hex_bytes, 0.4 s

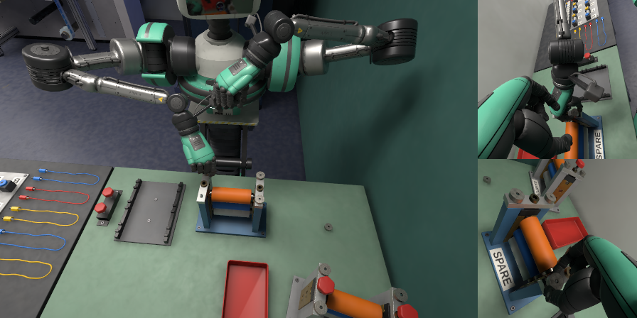R -91 618 451, -1 100 -1, 54 0 -84, 12, tips 17 29 124, 16 66 125, 6 45 63, -10 43 56, -22 42 51. L -17 423 519, -1 100 0, 93 1 37, 25, tips 15 -19 124, 15 -75 126, 6 -43 74, -9 -40 66, -22 -39 59. Base. Camera 849, 1 78 62, 100 -1 0

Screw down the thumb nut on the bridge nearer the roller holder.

800800800800800800D837F17D08078008158058007EC8338037EE8227FB7F381B800800800800800800BE7800800800800800800800800800800800800800800800800800800
